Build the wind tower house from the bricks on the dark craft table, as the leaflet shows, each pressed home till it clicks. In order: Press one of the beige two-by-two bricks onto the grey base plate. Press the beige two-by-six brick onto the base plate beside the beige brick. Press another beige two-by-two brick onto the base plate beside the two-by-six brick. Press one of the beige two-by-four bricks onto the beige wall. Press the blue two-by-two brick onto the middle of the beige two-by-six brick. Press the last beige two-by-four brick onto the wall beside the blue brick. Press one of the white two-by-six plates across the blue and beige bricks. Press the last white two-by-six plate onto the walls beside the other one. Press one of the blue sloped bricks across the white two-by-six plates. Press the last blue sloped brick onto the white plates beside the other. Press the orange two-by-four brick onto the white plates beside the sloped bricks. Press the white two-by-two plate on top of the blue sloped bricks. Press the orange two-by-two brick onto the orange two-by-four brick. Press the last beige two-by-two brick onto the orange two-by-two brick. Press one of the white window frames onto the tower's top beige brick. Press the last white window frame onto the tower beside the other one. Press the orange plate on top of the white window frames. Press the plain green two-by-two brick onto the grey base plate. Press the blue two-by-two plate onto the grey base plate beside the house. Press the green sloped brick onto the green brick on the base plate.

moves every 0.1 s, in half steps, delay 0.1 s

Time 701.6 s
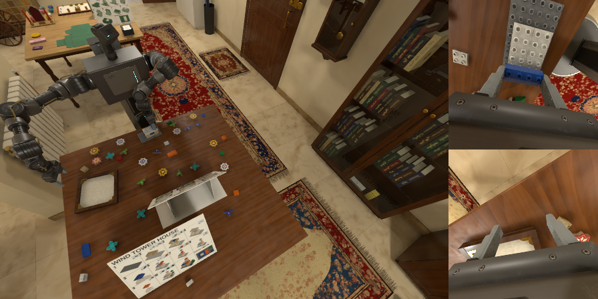C556 R273771368500600500476500597081e248684422 L381772478500600500441500581062e432669505

hold
hold
L504502502
hold
hold
L504502502
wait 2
L504510500
L504516502502502500500
L504514502
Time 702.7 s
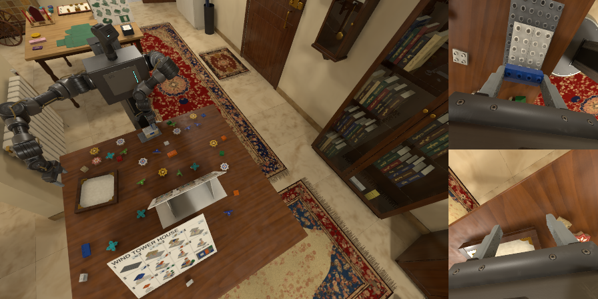C556 R273771368500600500476500597081e248684422 L381772478500600500441500581062e432670505

hold
hold
hold
L502502500498500500500
L502504500
hold
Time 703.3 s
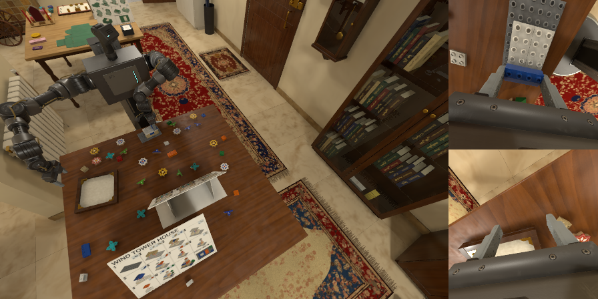C556 R273771368500600500476500597081e248684422 L381774479500600500441500581062e432671505

L502506502
L504506502
L504508502
L504512500
L504518500
